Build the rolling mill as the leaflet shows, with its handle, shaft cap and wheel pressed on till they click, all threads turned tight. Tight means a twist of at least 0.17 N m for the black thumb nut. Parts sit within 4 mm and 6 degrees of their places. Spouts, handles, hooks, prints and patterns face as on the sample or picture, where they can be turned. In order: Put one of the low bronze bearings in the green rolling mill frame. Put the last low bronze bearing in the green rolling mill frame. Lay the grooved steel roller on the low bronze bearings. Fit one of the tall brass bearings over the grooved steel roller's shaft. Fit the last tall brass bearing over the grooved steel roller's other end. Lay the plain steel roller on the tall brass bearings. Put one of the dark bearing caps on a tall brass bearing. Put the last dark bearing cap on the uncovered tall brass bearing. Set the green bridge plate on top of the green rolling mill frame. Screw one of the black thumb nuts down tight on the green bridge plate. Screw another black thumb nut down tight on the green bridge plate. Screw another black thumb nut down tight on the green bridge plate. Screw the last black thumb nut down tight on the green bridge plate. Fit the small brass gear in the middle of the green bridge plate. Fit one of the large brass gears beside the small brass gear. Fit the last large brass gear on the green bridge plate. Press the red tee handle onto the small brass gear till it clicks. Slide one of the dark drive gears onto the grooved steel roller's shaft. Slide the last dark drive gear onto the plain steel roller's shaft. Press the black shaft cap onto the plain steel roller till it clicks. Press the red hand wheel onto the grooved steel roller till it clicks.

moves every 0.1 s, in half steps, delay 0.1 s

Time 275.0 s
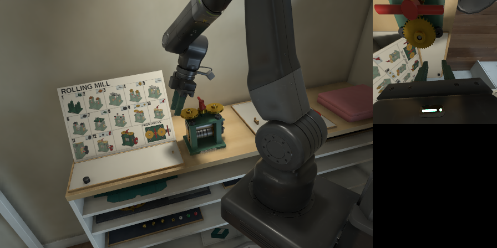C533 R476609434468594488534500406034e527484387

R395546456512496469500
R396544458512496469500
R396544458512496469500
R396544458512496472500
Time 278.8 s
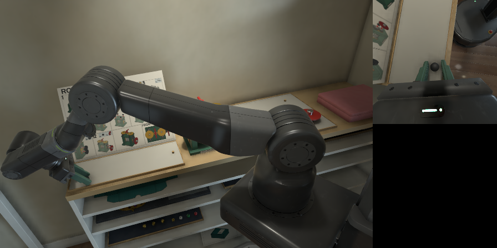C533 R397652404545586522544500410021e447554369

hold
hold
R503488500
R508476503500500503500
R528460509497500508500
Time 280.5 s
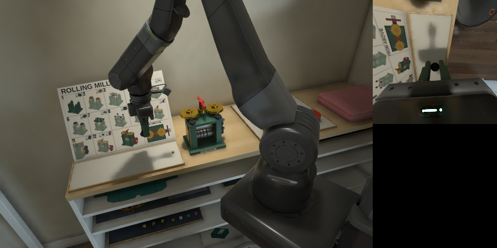C533 R454620426491599496537500407021e501493386

R604450539489504529500
R604450539489504529500
R604450539488504528500
R604450539489504529500
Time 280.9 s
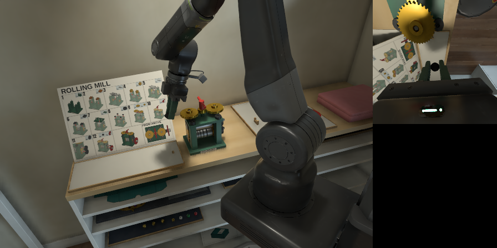C533 R476610435468594489533500406021e523485387

R604452539491502528500
R605462541491502528500
R606474542489504529500
R609494542489504532500
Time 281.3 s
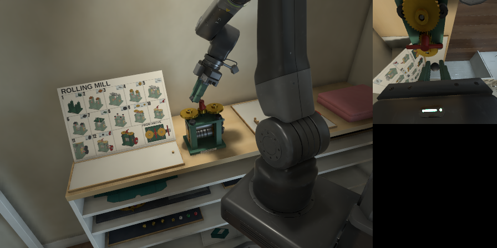C533 R499601444448584484530500405021e538483389

R608512541491504531500
R601534539491504528500
R592550536491504528500
R571572529494502525500
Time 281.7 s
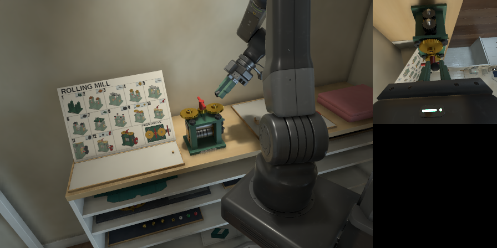C533 R518603452431570480528500404021e549488406

R550590518495502521500
R529602511495502518500
R520602506495502515500
R511580503497502511500
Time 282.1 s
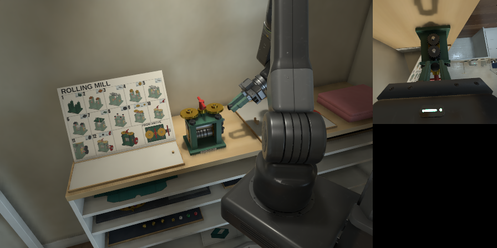C533 R531624457419554478526500403021e561504431

R507552502498502507500
R503524497
hold
hold
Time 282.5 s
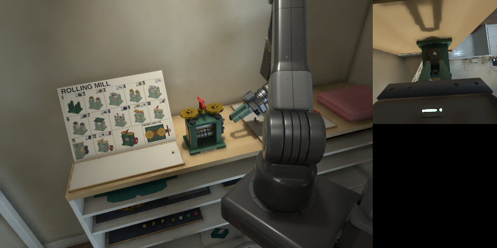C533 R533634457416550479525500403021e566516442

hold
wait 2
R499500499
R497500497
hold
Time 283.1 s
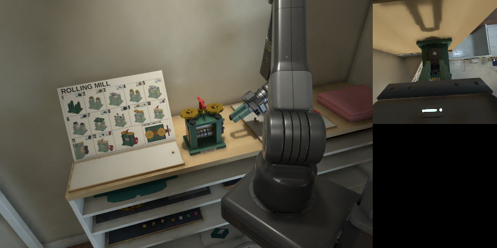C533 R532634457416550478525500403021e566516442

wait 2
R497500497
R494500497
R490498496
R483498494
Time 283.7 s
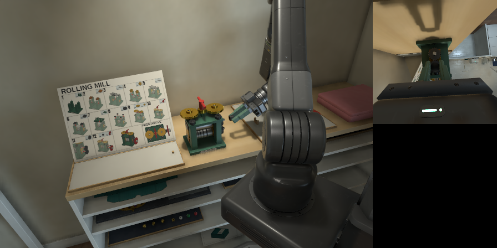C533 R532634457416550478525500403021e565516442

R478500491
R475500491
R475498491
R478498494
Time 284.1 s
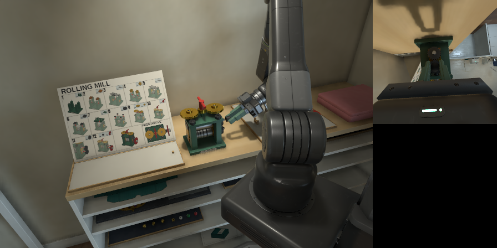C533 R527634456416550478525500403021e563515442

R485498495
R490498496
R494498497
R497498497
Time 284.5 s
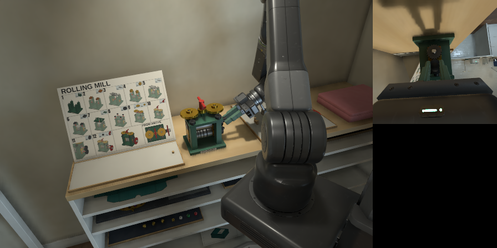C533 R524634455416551478525500403021e560515442

hold
hold
R499498499500500503510
hold
R500498497500500500500
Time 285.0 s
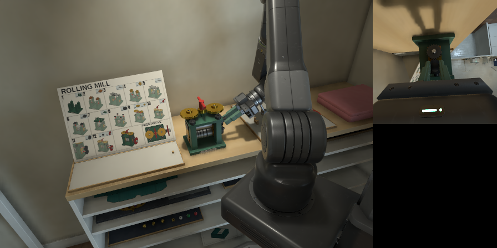C533 R524634455416550478525500403021e560515442

hold
hold
R499500499
R501500499
R506500500
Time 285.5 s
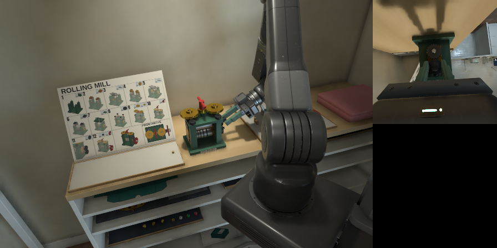C533 R524634455416550478525500403031e560515442

R513500502
R518500502
R520500503
R516500502
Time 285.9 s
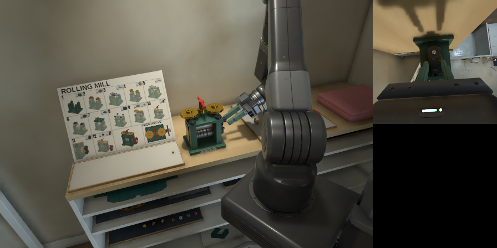C533 R526635456416550478525500403031e562516442

R508498500
hold
hold
R500500497500500500469
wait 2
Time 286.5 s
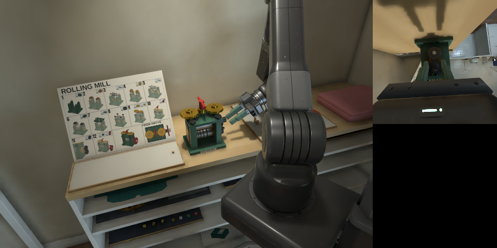C533 R529635456416550478525500403031e563516442

hold
hold
hold
R499498499
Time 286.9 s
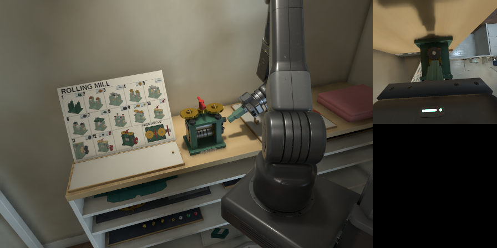C533 R529635456416550478525500403000e564516442

R496498498
R493498496
R489500494
R483502494
R482502495
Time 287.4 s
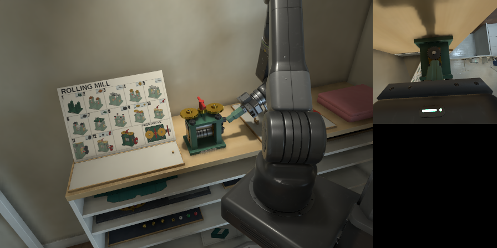C533 R527635456416550478525500403000e563516442

R479504492
R478504491
R475502491
hold
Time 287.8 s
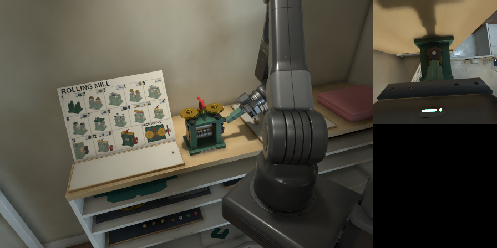C533 R527635456416550479524500403000e562516442

hold
hold
R486498494
R497494497500500500500
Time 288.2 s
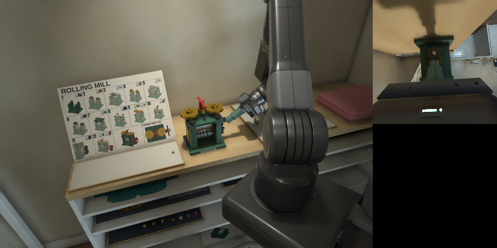C533 R527635456416551479524500403000e562515442

R528494504502500490500
R565494513505500479500
R600498521509500463500
R617504524513500449538
